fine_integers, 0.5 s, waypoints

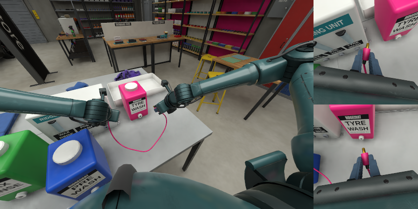R 493 -128 200, 54 30 -79, 49 -87 0, 17. L 503 118 202, 64 9 -76, -22 -93 -30, 17. Base. Head -15 42. Camera 110 -21 587, 72 -19 -67, -25 -97 0
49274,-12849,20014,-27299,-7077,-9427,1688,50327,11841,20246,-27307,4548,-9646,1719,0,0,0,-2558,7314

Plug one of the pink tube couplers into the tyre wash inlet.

50159,-13181,14535,-27388,-6899,-9423,16,51385,14617,8617,-25078,-448,-7037,25,-2,4,0,-2563,7309
